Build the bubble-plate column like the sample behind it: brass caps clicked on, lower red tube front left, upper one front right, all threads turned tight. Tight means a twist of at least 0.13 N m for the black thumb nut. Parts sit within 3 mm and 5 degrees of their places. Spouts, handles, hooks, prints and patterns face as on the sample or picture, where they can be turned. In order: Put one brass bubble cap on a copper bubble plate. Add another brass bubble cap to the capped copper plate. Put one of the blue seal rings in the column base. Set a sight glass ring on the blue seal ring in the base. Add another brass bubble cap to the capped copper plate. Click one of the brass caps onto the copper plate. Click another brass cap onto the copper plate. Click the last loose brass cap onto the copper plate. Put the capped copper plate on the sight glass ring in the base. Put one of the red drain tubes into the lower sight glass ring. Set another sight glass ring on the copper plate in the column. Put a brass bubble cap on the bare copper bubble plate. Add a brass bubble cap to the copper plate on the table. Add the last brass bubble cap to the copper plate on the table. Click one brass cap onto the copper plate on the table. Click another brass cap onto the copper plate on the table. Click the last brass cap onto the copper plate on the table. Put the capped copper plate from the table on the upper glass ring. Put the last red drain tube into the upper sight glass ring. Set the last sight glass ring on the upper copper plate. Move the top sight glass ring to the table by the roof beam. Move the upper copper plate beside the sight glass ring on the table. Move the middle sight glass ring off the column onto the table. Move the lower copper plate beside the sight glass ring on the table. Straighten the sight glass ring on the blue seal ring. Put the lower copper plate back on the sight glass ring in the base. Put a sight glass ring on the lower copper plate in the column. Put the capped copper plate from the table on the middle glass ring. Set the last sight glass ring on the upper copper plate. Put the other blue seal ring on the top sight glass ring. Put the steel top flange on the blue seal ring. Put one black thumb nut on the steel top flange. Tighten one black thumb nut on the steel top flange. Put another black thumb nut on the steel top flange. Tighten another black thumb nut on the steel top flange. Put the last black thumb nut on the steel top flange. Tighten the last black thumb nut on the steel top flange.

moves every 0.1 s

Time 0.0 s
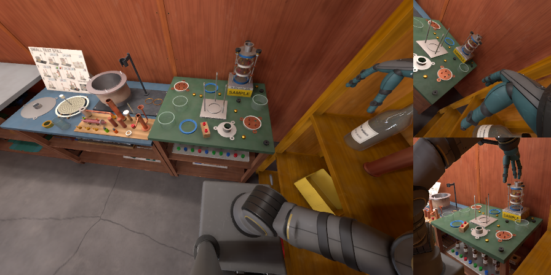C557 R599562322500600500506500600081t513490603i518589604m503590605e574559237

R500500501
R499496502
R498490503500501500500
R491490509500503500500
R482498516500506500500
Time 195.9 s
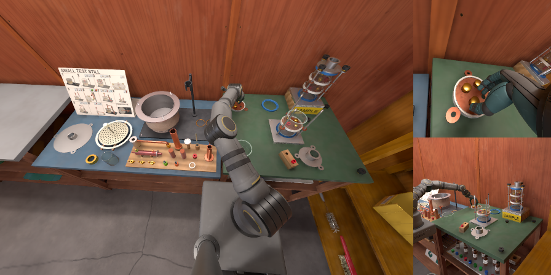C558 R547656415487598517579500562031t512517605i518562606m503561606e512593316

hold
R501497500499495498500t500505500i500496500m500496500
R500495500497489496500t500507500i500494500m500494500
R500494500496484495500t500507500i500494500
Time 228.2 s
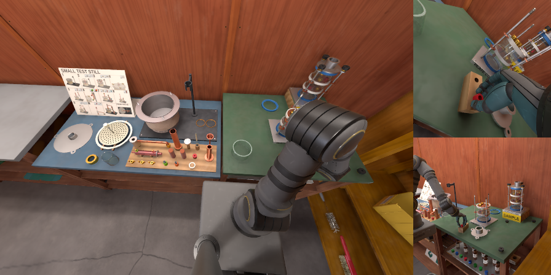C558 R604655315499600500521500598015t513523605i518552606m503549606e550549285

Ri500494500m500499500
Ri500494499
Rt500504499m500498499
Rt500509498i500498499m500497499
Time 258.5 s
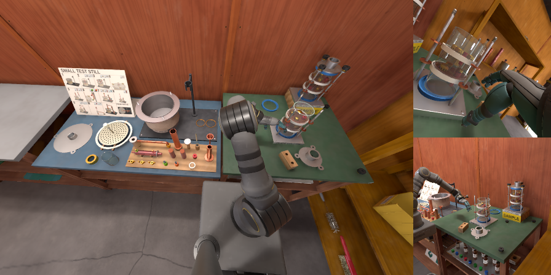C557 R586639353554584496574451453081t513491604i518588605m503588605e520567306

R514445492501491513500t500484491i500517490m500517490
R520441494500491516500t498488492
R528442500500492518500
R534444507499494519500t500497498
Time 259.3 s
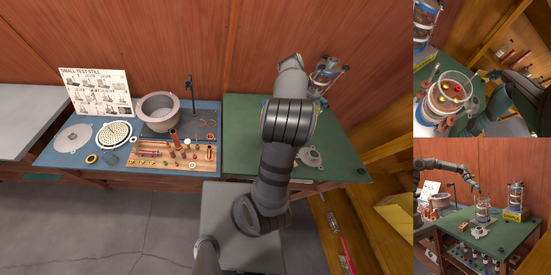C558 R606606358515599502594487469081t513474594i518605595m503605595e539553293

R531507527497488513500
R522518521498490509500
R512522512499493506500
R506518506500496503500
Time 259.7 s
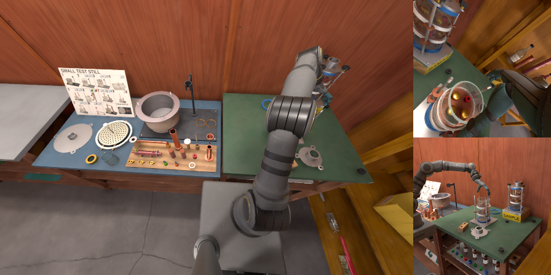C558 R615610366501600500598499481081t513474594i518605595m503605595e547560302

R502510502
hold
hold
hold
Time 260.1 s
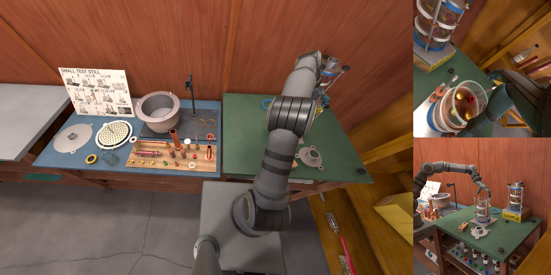C558 R615612367500600500598500483081t513474594i518605595m503605595e547560302

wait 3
R500507500
R501514500
R501519500
R501519500500499500500
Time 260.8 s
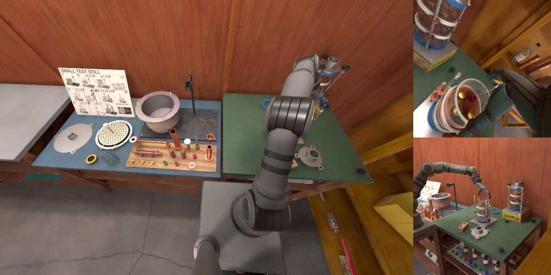C558 R615615367500600500598500482081t513474594i518605595m503605595e547561303

R501517499
R500514499
R501508500
hold
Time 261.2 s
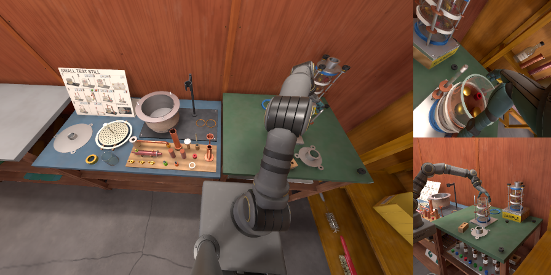C558 R615622367500600500599500483081t513474594i518605595m503605595e547561303

hold
R500500500
hold
Rt500502501i500495503m500498502
Rt500504503i500493505m500496504
hold
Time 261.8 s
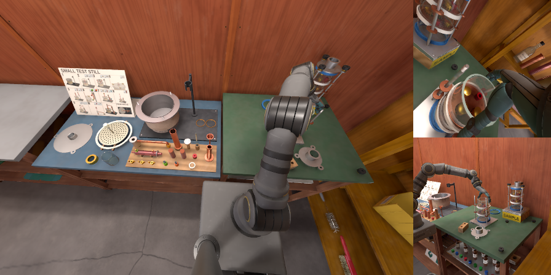C558 R615622367500600500599500483081t513476595i518601597m503603597e547561303

Ri500494504m500495504
Ri500493504m500494503
Rt500502501i500493504m500494503
Rt500503502i500498501m500494503
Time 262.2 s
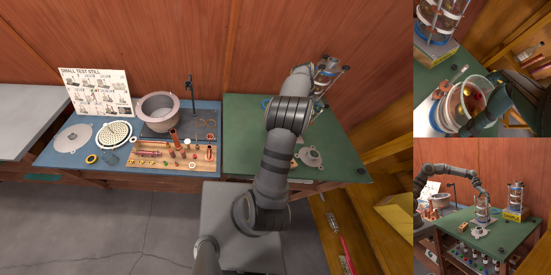C558 R615622367500600500599500483081t513479597i518595601m503598601e547561303

Rt500504503m500495503
Rt500500501m500496502
Rt500498498m500495502
Rt500498498m500495501
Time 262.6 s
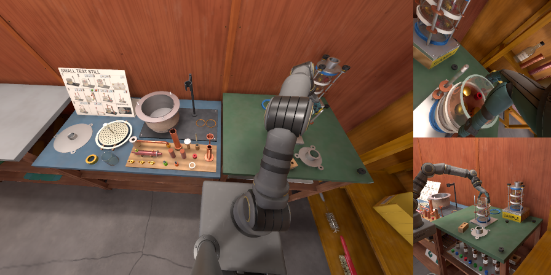C558 R615622367500600500599500483081t513480599i518595601m504591604e547561303

hold
Rt500503501i500497501m500501500
Rt500507503i500494502m500499500
Rt500511505i500491503m500497501
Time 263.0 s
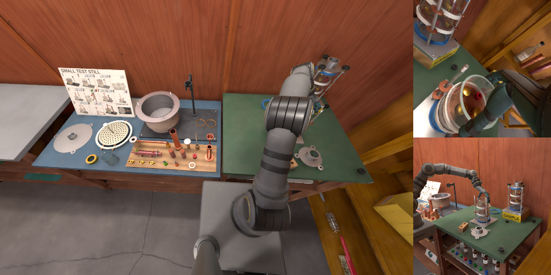C558 R615622367500600500599500483081t513481598i518593602m503590605e547561303

Rm500496501
Rt500508503i500492503m500495501
Rm500494501
Ri499491503
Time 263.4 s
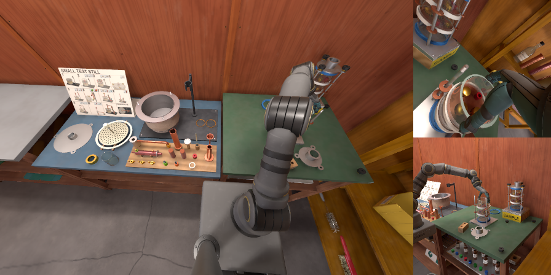C558 R615622367500600500599500483081t513485601i518593602m503590605e547561303

Rt499505501i499490503m500493501
hold
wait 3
R500495500t498505501
R499490499
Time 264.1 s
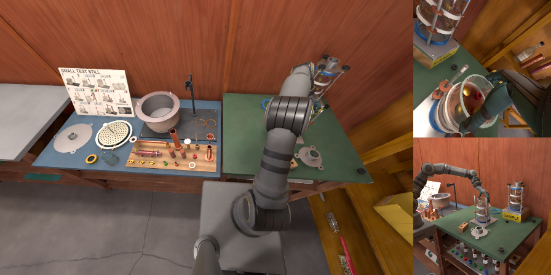C558 R615621367500600500599500483081t514485601i518592602m503590605e547561303

R499485499
R499484499
R500488500t497504501i500490503m501493501
R500493500
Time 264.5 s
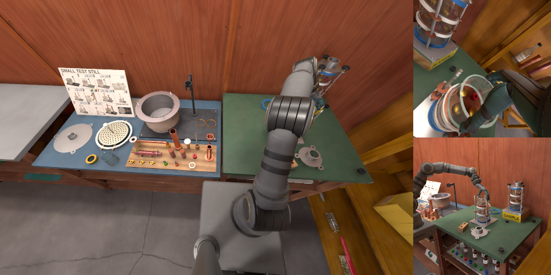C558 R615617366500600500599500483081t513485601i518592602m503590605e547560302

hold
hold
hold
R500490500
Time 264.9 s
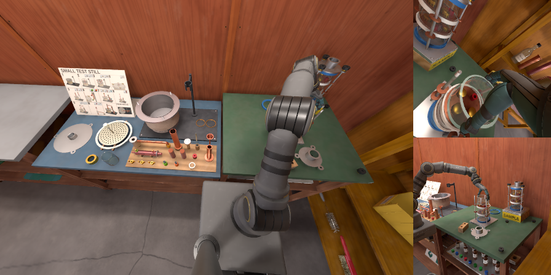C558 R615616366500600500599500483081t512485600i519591603m504590605e547560302

R500479500
R498462500t500504501i499491503
R494451499500501500500
R485445498
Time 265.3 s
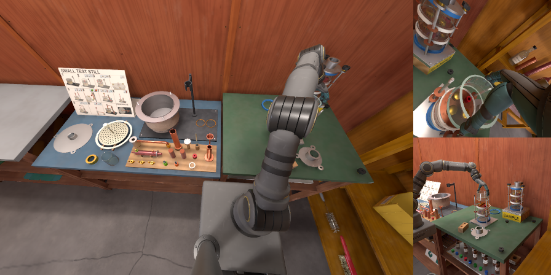C557 R613604367500600500599500484081t512484600i518591603m504589605e546558301

R475448496
R461462495
R450478494
R442498494
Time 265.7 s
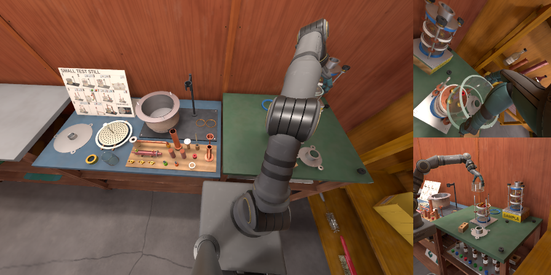C558 R602591365500600500598500483081t513484600i518591603m504589605e543555296

R439512494
R440525494499499501500
R442532495
R446539496
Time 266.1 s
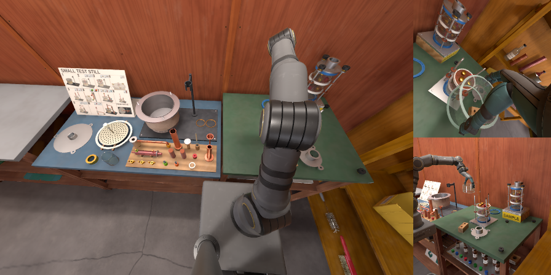C558 R583596363500600500599500483081t513484600i518591603m504589605e537551288

R451545497
R457550497500500500500
R462554497
R469558497
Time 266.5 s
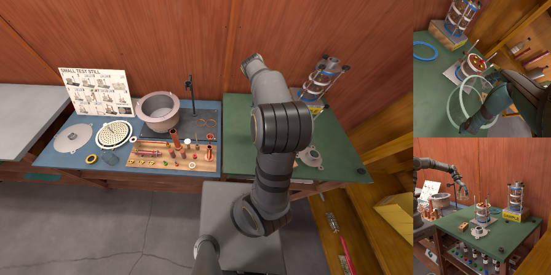C558 R564615362501600500599499484081t513484600i518591603m504589605e532551287

R474561498
R482563499
R487561499
R493555499
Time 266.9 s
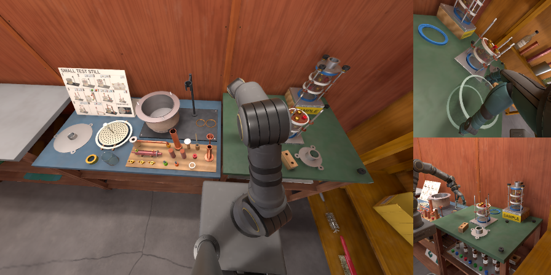C558 R557635361501600500599499484081t513484600i518591603m504589605e527555293

R496546499
R499535500
R500526500
R501518500t500505502i498491503
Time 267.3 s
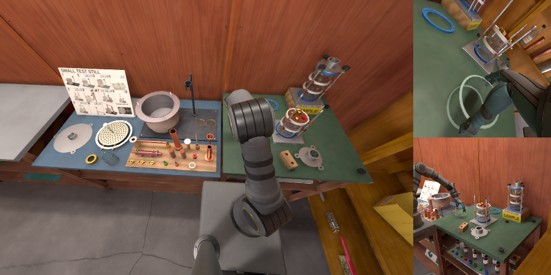C557 R554650361500600500599500484081t513484600i518591603m504589605e523559299

R500513500
R500508500
hold
R501501500
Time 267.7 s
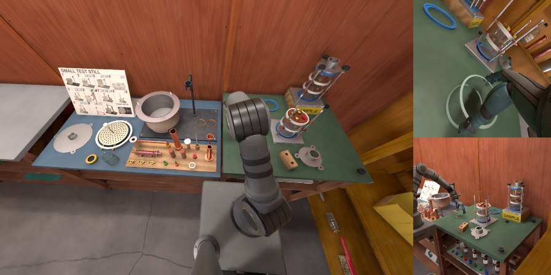C558 R555656361501600500599499483081t514484600i517592603m504589605e523562301

hold
hold
R500499500500500500500
hold
Rt498505501
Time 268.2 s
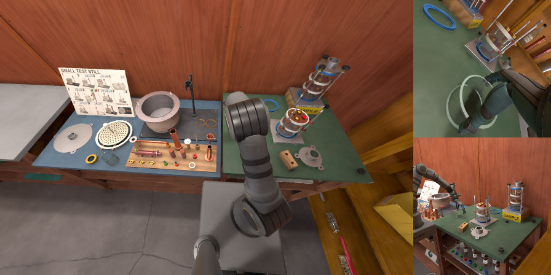C558 R555655361501600500599499483081t514484600i517592603m504589605e523562301

hold
R501500500t497505501i500491503m501495501
Rt499502500i500496501m500498500
Rt501499500i500501500m500501500
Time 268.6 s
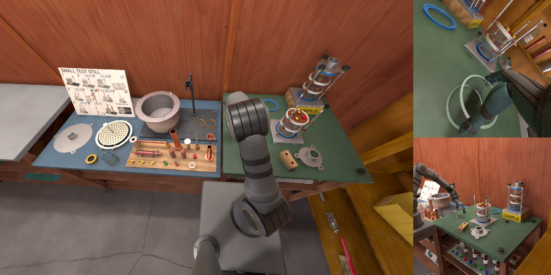C558 R555656361501600500599499483081t513484600i518592603m504589605e523562301

Ri500501499
Rt501498499i500502499m500502499
Rt498498499i500501499m500502499
Rt500497498i500506496m500504497
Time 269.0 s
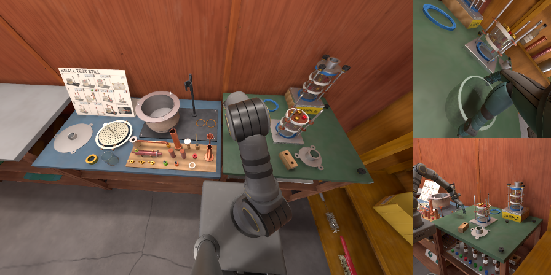C558 R555655361501600500599499483081t513480599i518594602m504591604e523562301

Rt499492494i500512491m500511493
Rt499493494i500513490
Rt498496496i500506494m500508495
Rt500502501i500500499
